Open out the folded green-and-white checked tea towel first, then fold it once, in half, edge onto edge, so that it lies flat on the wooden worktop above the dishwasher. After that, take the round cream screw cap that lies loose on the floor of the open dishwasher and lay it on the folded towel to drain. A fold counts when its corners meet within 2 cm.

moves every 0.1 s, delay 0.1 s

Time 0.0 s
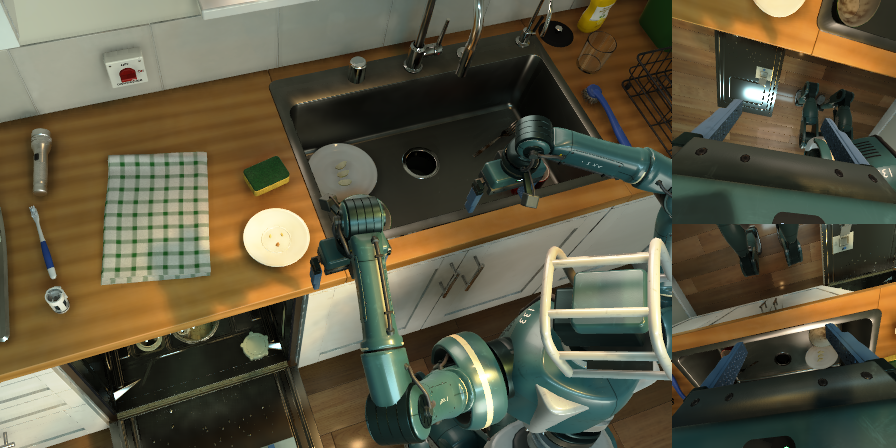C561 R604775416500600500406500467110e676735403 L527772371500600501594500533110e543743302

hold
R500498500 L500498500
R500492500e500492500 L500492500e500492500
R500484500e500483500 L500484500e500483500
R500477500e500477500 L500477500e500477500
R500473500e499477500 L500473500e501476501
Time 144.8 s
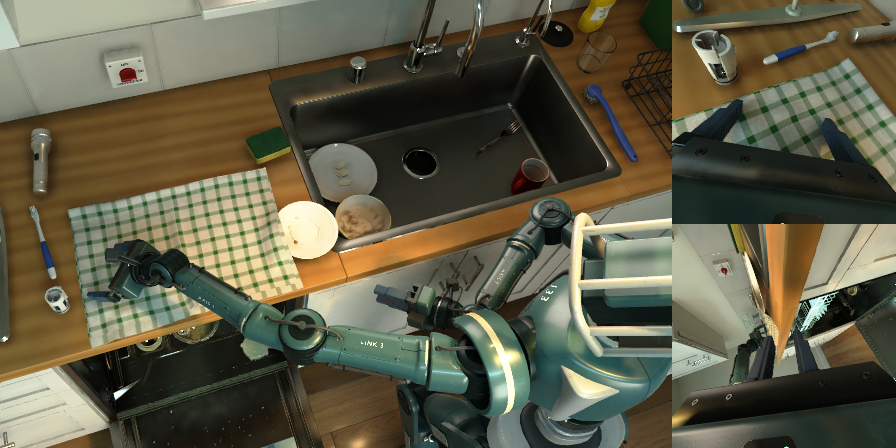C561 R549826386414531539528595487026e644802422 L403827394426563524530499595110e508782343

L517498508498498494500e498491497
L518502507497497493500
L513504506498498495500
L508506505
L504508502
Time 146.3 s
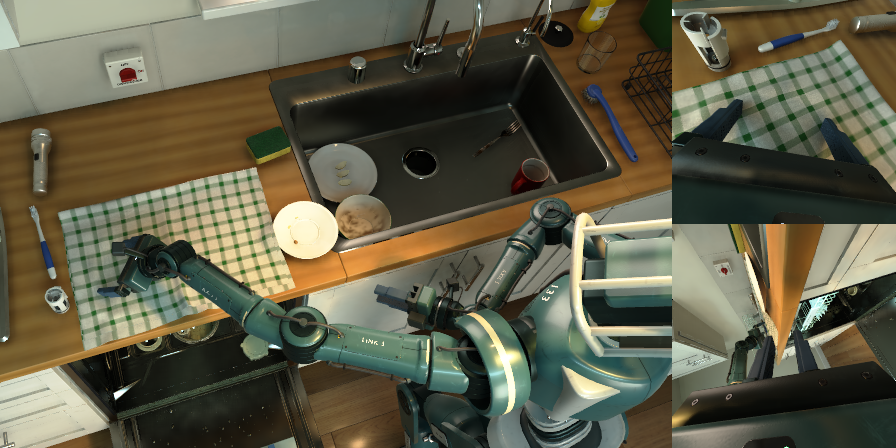C561 R550825386414531540528595487026e644802422 L407828397429567520527499596110e508782345

hold
L495501499500500502500
L491501498500500503500
L493501498
L497501499500499501500
hold
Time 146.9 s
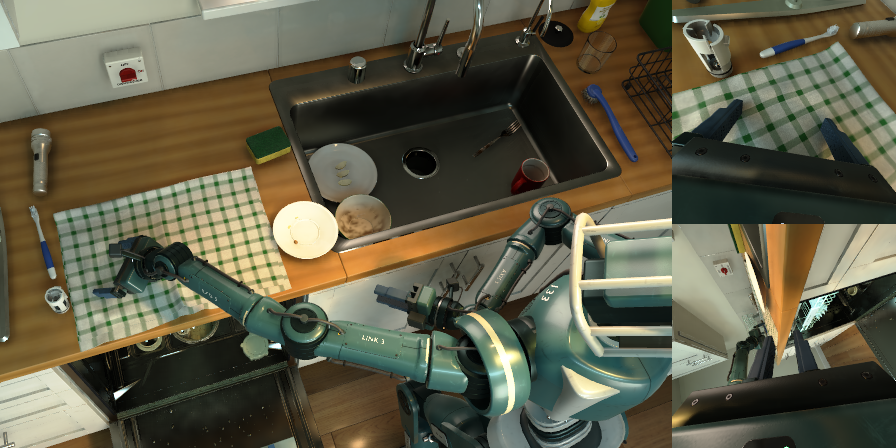C561 R550825386414531540528595487026e644802422 L405828396427565521527500596110e509782348

hold
L504493498
L508486495499500500497
L509482491500499500500
L507484487500497499487
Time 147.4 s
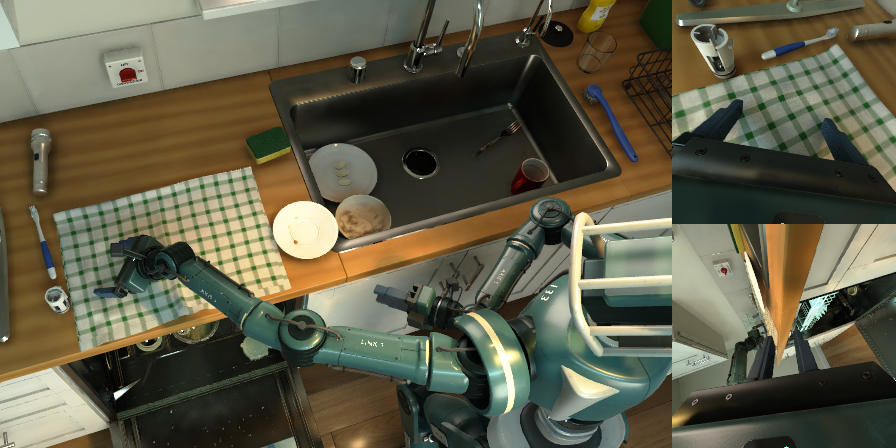C561 R549826386414531539528595487026e644802422 L406826395427565520527500596107e508780342

L502488477500492498500
L496492467500488496482
L493495461500485496500
L493496460499485496481
L493496460499485496500
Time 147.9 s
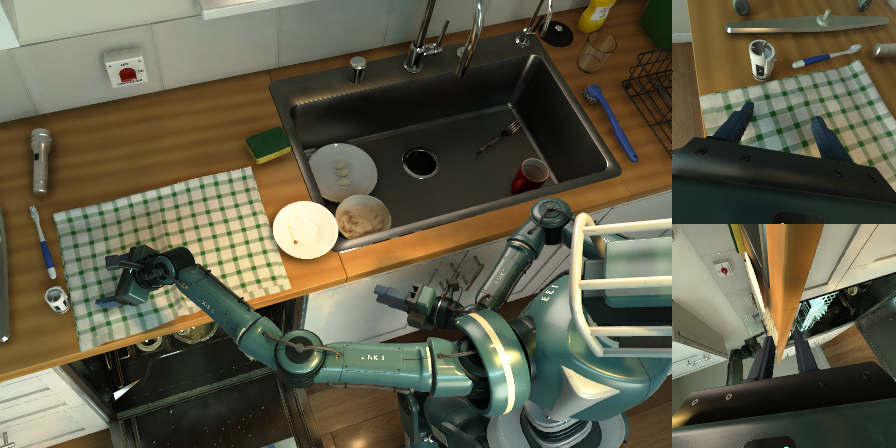C561 R550825386414531540528595487026e644802422 L407820384427568511514499599081e507777332

L492496461500485496488
L491499468500488496500
L490503477499492497500
L493503488499496499500
hold
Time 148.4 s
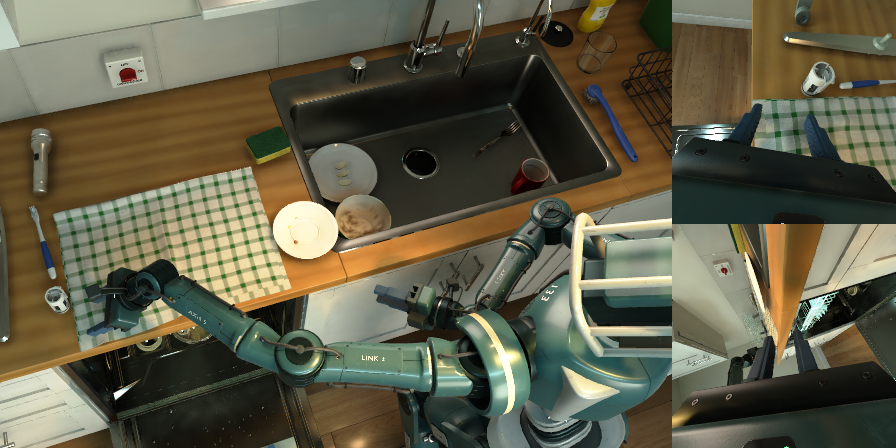C561 R550825386414531540528595487026e644802422 L403819364432573492489500599059e507776334

hold
hold
L497510497501500502493
L495519494502500503491
L496520493
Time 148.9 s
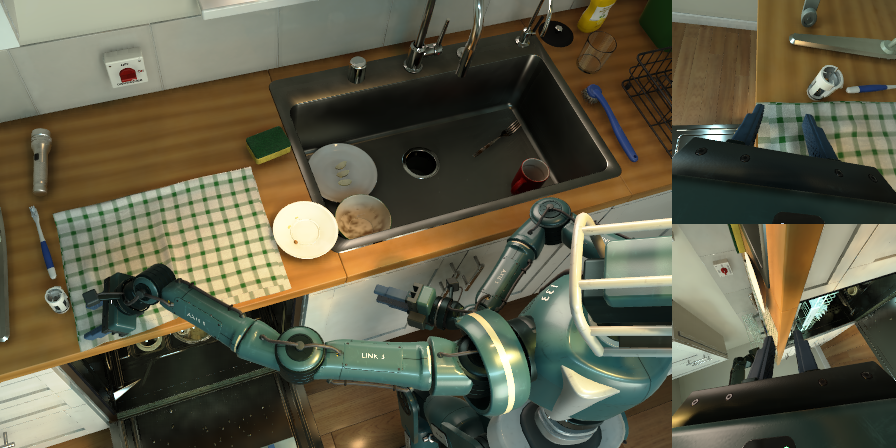C561 R550825386414531539528595487026e644802422 L402822362431572492487499599050e507777334

L498515496501500502500
L499511499
L500509500
L500505501
hold
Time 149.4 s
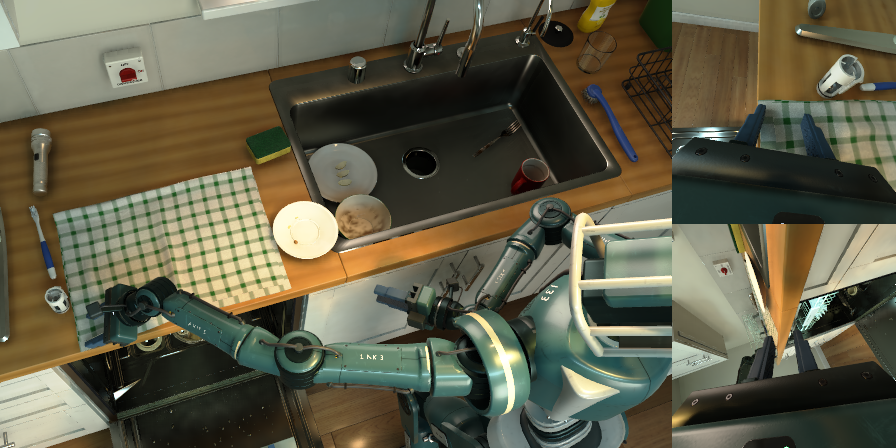C561 R550825386414531539528595487026e644802422 L401829361429570493487497599050e507780333

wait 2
L500501500
L500502500500500499495
L500502499
L500501498500500500492
L500501497
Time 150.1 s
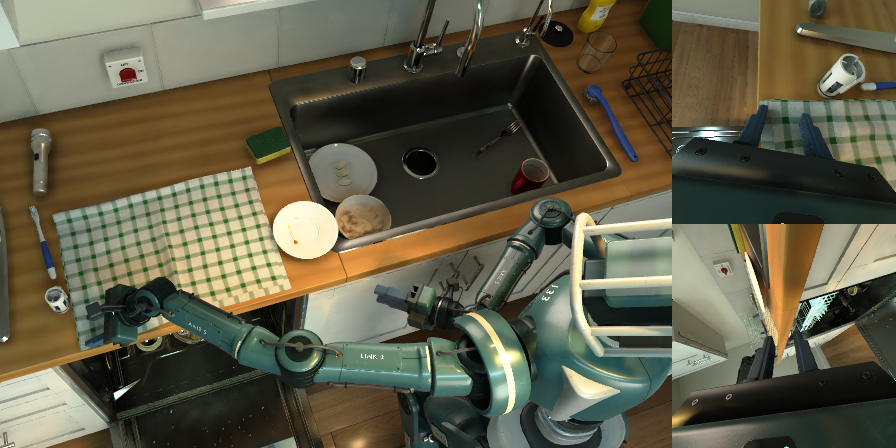C561 R550825386414531540528595487026e644802422 L401829361430571493487497599041e507780334

L500502497500500500496
L500502497
L500501497
hold
hold
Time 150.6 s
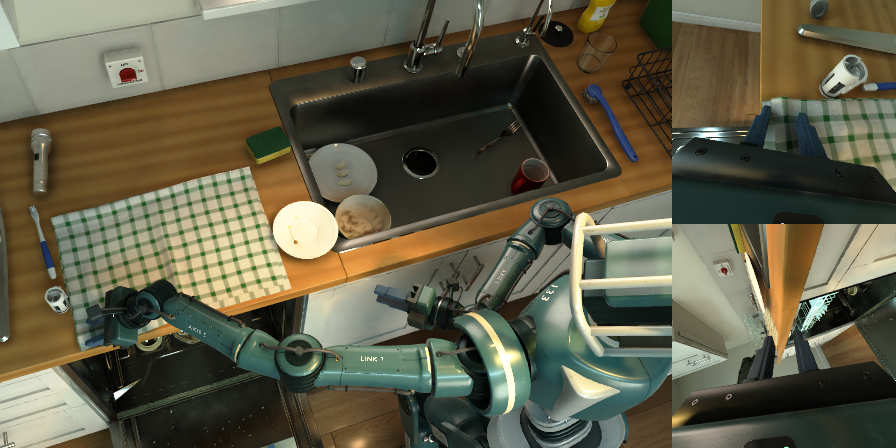C561 R550825386414531540528595487026e644802422 L401829360429570493487497599036e507780332

hold
L500502500499500500506
L500502501499500500511
L500501502500500499500
L499501503500500499505
L499502504
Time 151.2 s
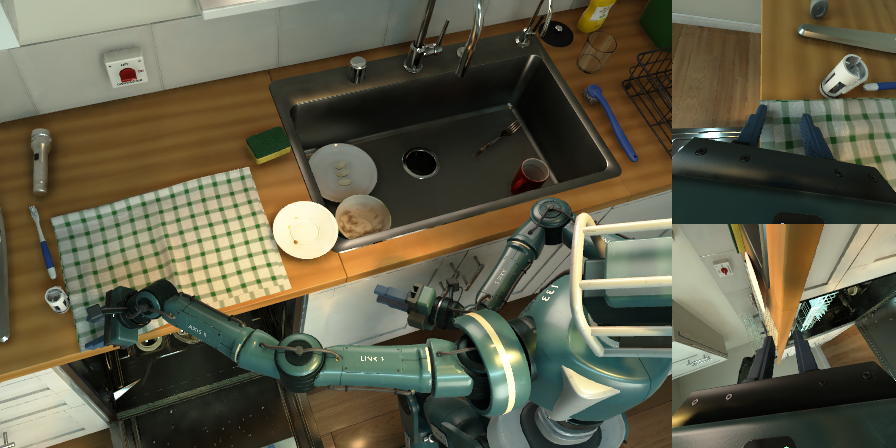C561 R550825386414531540528595487026e644802422 L401829360429571493487498599047e507780332

L500501504500500500500
hold
hold
hold
hold
L500500501504500500500
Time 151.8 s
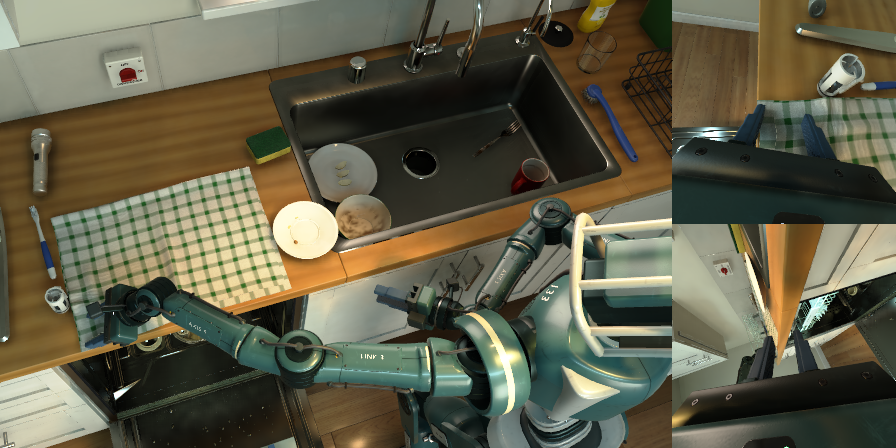C561 R550825386414531540528595487026e644802422 L401829361430571492487498599052e507781334

L500499501508500501492
L500499498508500501500
L500500497505500500490
L500501496503500500493
L500501495502500500490
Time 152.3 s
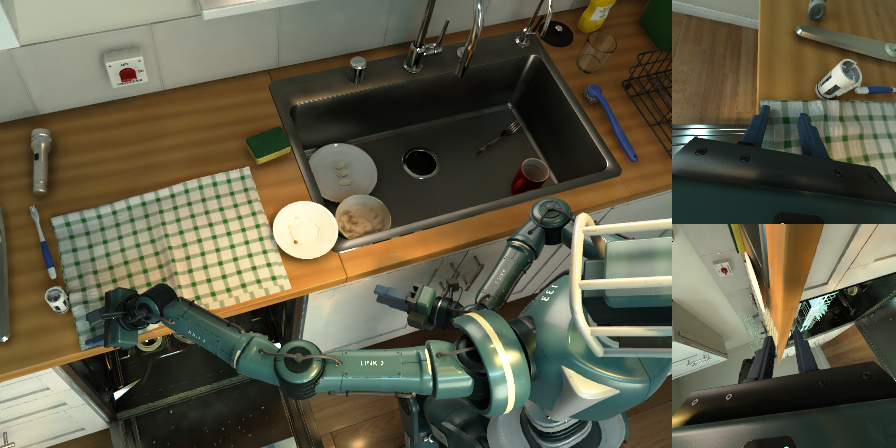C561 R550825386414531540528595487026e644802422 L401828360429570499487488598039e507780329

L500501494502500500500
L500501496502500500492
L500502495
L500502496
L500502497498500499500
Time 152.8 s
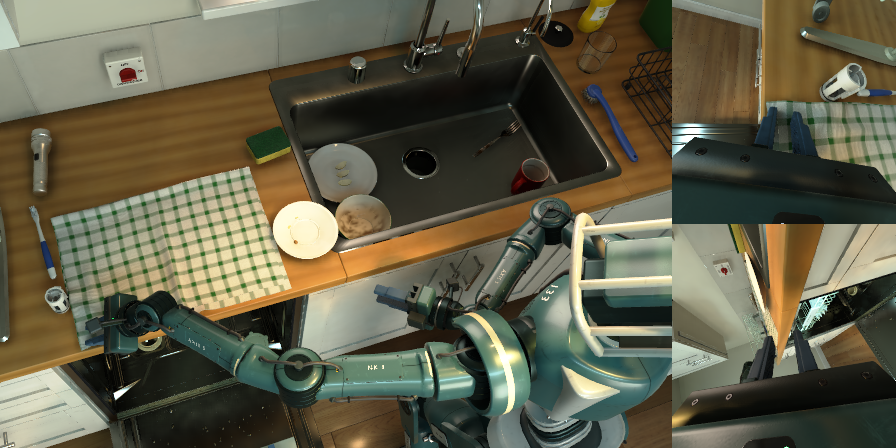C561 R550825386414531540528595487026e644802422 L401828358428570501487485598020e507779325

L500502499495500499500
L500502500493500499500
L500502500493500499500
hold
L500501500498500500500
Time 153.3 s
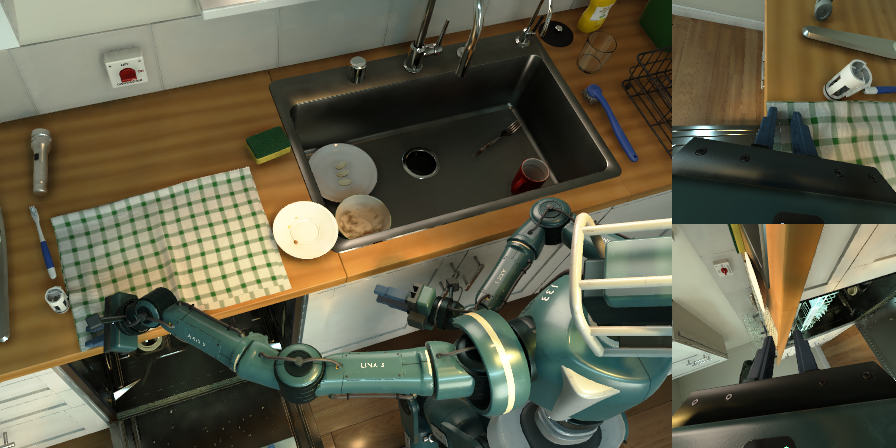C561 R550825386414531540528595487026e644802422 L401829358429571496487493599020e507780327

hold
hold
L500501498500500500496
L500502497501500500490
L500502496501500499496
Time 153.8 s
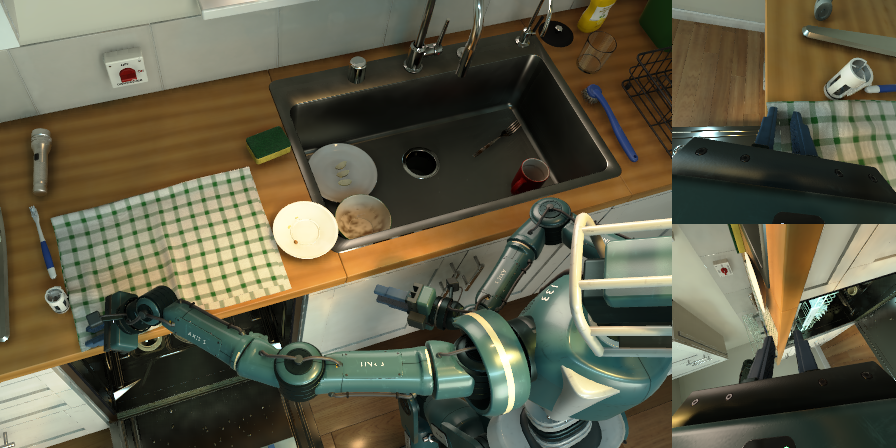C561 R550825386414531540528595487026e644802422 L401829357429570495487495599017e507780328

L500502496
L500502497500500500500
hold
hold
hold
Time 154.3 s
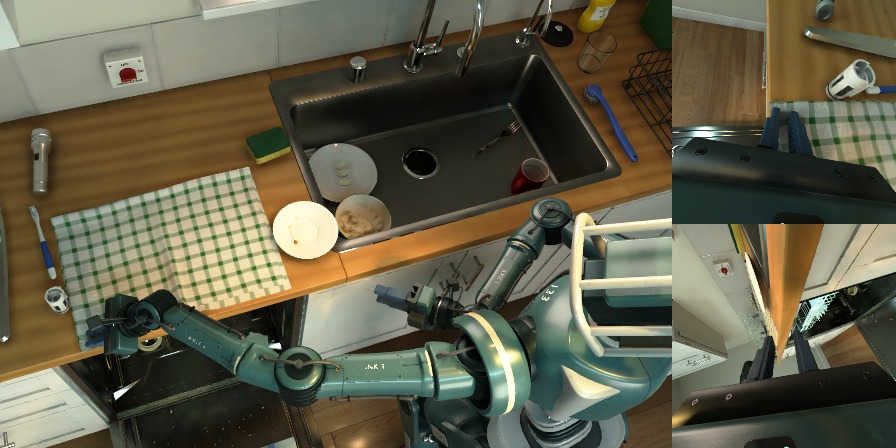C561 R550825386414531540528595487026e644802422 L401829356429570496487493599013e507779326

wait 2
L500498499
L500494499
L503490502499499498500
L507488507499499497505
L511486512498499495500
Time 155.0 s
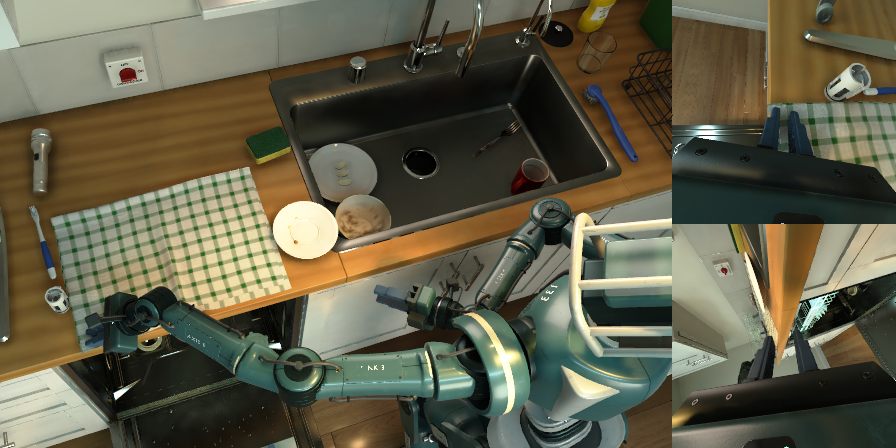C561 R550825386414531540528595487026e644802422 L402826357430572495486494599013e507779325

L514485514498498494508
L516484517497498493500
L516485516497498493500
L510491509
hold
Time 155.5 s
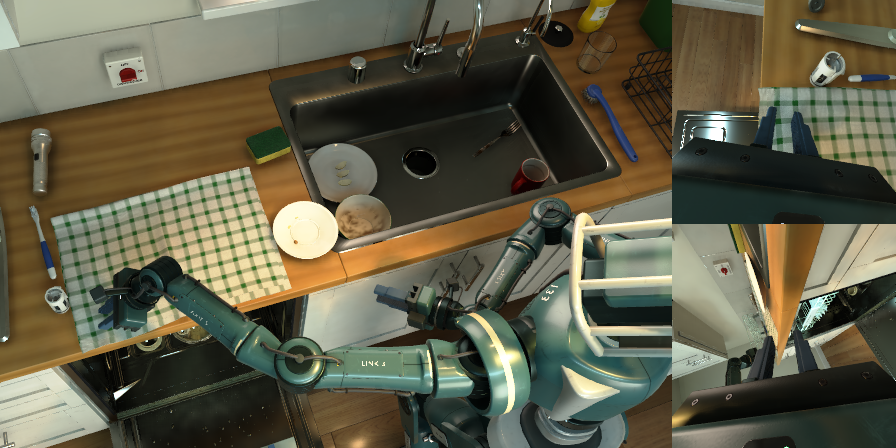C561 R550825386414531540528595487026e644802422 L409819364438578490484499599022e507776330

hold
hold
L500500500
hold
L511500504500500499500
L532500510500499497500
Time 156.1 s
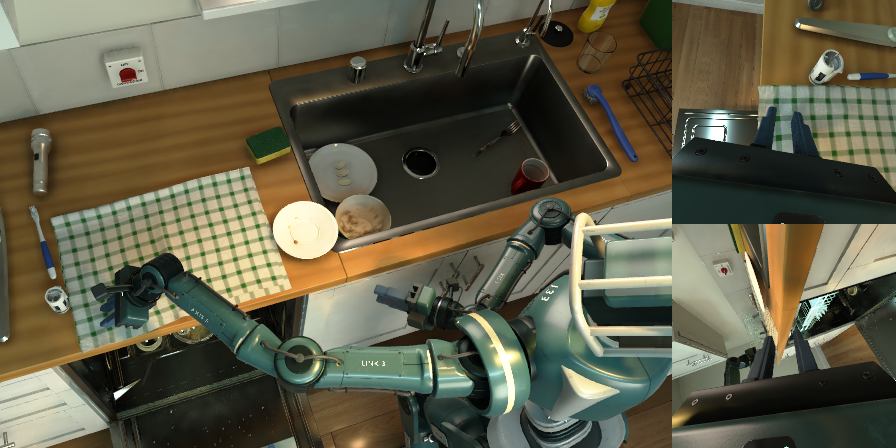C561 R550825386414531540528595487026e644802422 L410818365439579490483500599022e507776330

L549499514501499495500
L555499515501498495500
L555500516501498495500
L555500517501498495500
L555500516501498494500
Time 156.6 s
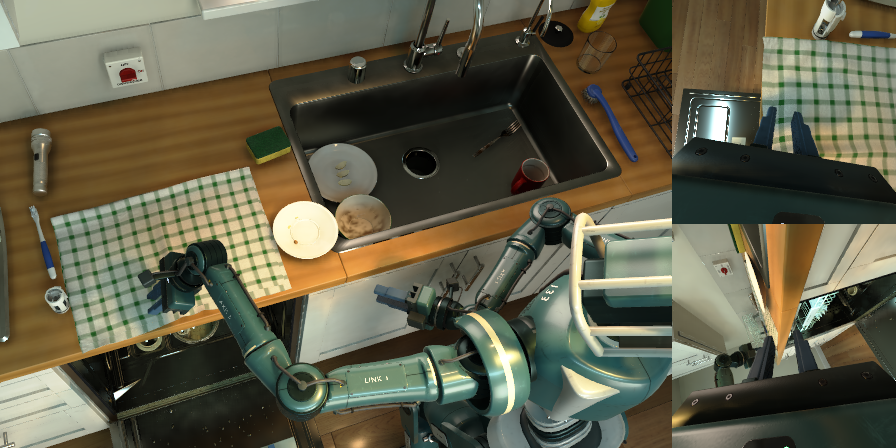C561 R550825386414531540528595487026e644802422 L432817372444582490481500598022e508775318

L555500516501498494500
L555499516501499494500
L555499516501499494500
L555500516501498495500
L555501517500498495500
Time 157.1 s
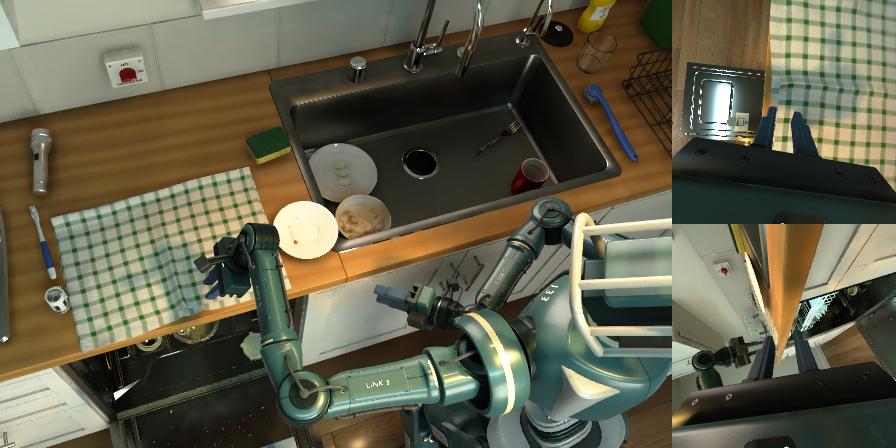C561 R550825386414531540528595487026e644802422 L463817382453588490478499598022e508774315

L551503515500499495500
L543504512
L537506510e498499510
L535507509e498500511
L528505507e499501509
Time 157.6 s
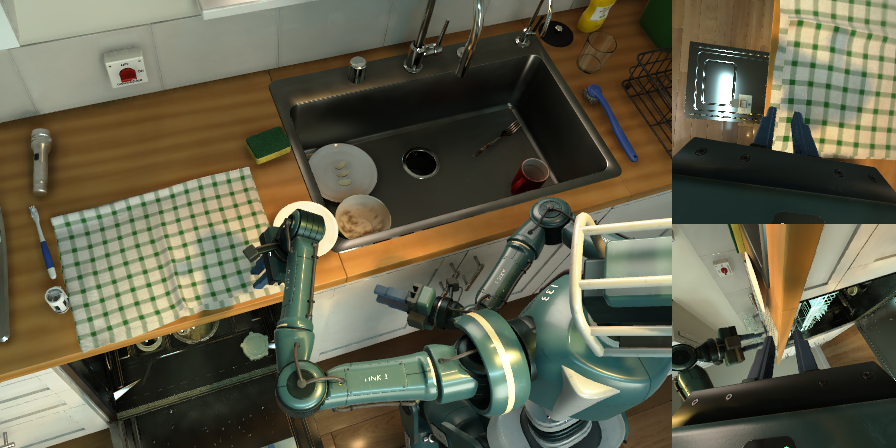C561 R550825386414531540528595487026e644802422 L486818389457590490477500597022e507775319

L514503503e499501505
hold
hold
hold
L496502500501514501512
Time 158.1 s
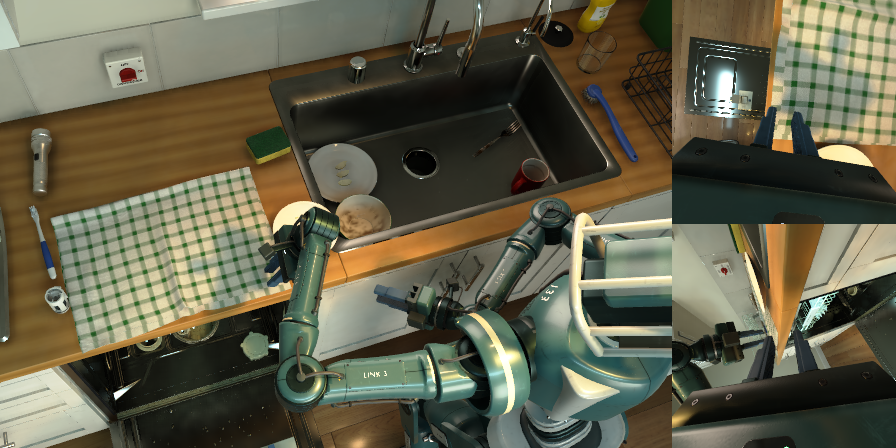C561 R550825386414531540528595487026e644802422 L491820390457590490477500597022e507775321

L493503499501528501524
L492504497501535501500
L493504498501535501523
L493504499501536502500
L494504499502536502517
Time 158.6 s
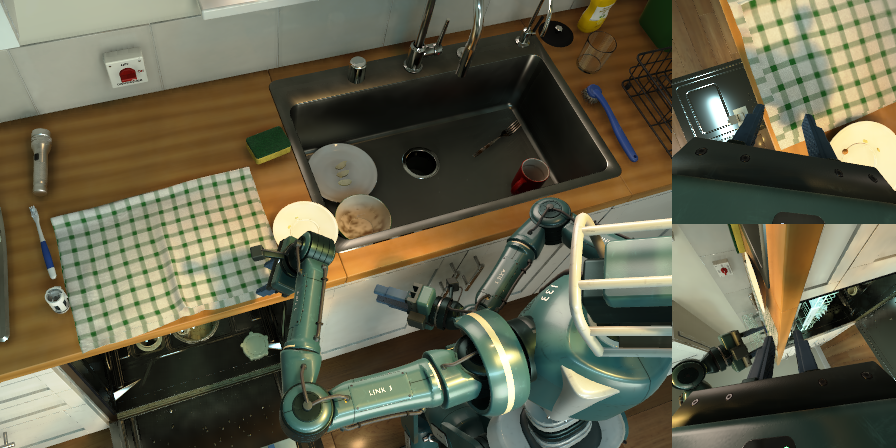C561 R550825386414531540528595487026e644802422 L488821390456589514527499596058e510773309

L494504498502536501500
L495504498501535501515
L495504498501535501500
L496505498501533502500e508499483
L497509498501521501500
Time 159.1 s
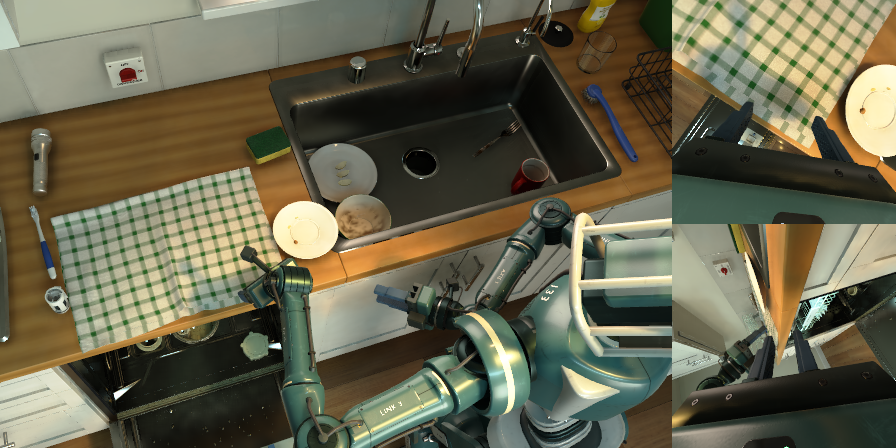C561 R550825386414531539528595487026e644802422 L485823389471587540579498561082e516769294

L499513499
L500514499500502500500
L500510500
L500506499
L500502500
